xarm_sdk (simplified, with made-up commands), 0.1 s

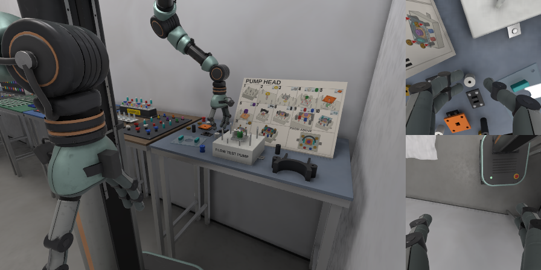R 182 -289 138, 0 0 -100, 0 100 0, 126, tips 0 -75 146, 12 74 147, -12 74 147. L 178 444 65, 0 0 -100, -59 -81 0, 30, tips 0 24 145, 12 -23 147, -12 -23 146. Base. Camera 392 -471 374, -29 89 -35, 95 30 -2
right.set_servo_cartesian([181.9, -289.5, 137.6, -180.0, -0.1, 180.0])
right.set_gripper_position(850)
right.move_thumb(0.0, -74.9, 145.6)
right.move_index(11.5, 73.6, 146.7)
right.move_middle(-11.5, 73.6, 146.7)
left.set_servo_cartesian([178.4, 443.6, 65.1, 180.0, 0.2, -35.9])
left.set_gripper_position(205)
left.move_thumb(0.0, 24.3, 145.1)
left.move_index(11.5, -23.1, 146.6)
left.move_middle(-11.5, -23.3, 146.5)
base.move(0.0, 0.0, 0.0)

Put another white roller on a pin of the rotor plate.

right.set_servo_cartesian([181.7, -289.3, 137.7, -180.0, -0.1, 180.0])
left.set_servo_cartesian([163.5, 460.8, 58.4, 180.1, 0.2, -35.9])
left.move_thumb(0.0, 24.4, 145.1)
left.move_index(11.5, -23.2, 146.5)
left.move_middle(-11.5, -23.4, 146.4)
base.move(0.1, 0.0, 0.0)
